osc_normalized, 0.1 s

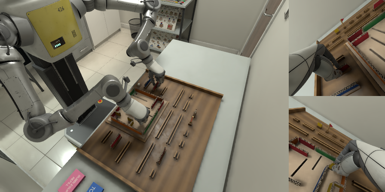R 638 -100 74, -5 13 -99, 100 0 -5, 0, tips 17 41 134, 18 58 136, 7 49 68, -11 47 61. L 579 162 49, 0 0 -100, -100 -1 0, 1, tips 17 -38 134, 17 -64 135, 7 -47 80, -11 -44 71. Base. Camera 865 -427 698, -35 55 -76, 86 50 -3

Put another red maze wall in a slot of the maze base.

[0.004, 0.002, -0.014, 0.000, 0.000, 0.000, 0.99, 0.000, 0.000, 0.000, 0.000, 0.000, 0.000, 0.000, 0.000, 0.000, 0.000, 0.000, 0.000, 0.000, 0.000, 0.000, 0.000, 0.000, 0.000, 1.00, 0.002, -0.010, 0.000, 0.000, 0.000, 0.000, 0.000, 0.000, 0.000, 0.000, 0.000, 0.000, 0.000, 0.000, 0.000]
